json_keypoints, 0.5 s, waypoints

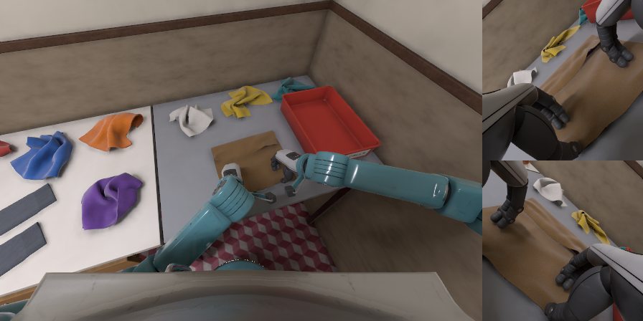R 438 -126 16, 1 6 -100, 93 37 3, 32, tips 15 23 124, 21 70 125, 4 71 125. L 392 17 16, 5 -4 -100, -98 -21 -4, 32, tips 15 -24 124, 21 -70 125, 4 -70 125. Base. Head 0 57. Camera 143 0 555, 54 0 -84, 0 -100 0
{"right": {"points": [436.4, -133.9, 135.7, 413.6, -136.3, 15.0, 462.1, -116.7, 16.8], "thumb": [14.5, 23.2, 124.0], "index": [20.8, 70.4, 125.2], "middle": [3.8, 70.6, 125.1]}, "left": {"points": [386.6, 22.3, 135.6, 367.2, 11.9, 14.8, 417.7, 22.9, 16.9], "thumb": [15.2, -23.6, 124.0], "index": [21.5, -70.4, 125.1], "middle": [4.1, -70.3, 125.3]}, "base": [0.0, 0.0, 0.000], "head": [-0.001, 1.000]}

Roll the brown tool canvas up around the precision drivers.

{"right": {"points": [437.4, -133.8, 131.7, 416.5, -135.4, 11.1, 461.1, -117.5, 12.8], "thumb": [15.5, 25.3, 124.2], "index": [20.8, 68.4, 125.2], "middle": [3.8, 68.5, 125.1]}, "left": {"points": [387.7, 22.2, 132.8, 370.0, 12.3, 12.1, 416.8, 22.5, 13.9], "thumb": [15.0, -27.1, 124.5], "index": [21.4, -69.9, 125.1], "middle": [4.1, -68.3, 125.3]}, "base": [0.1, -0.1, 0.000]}
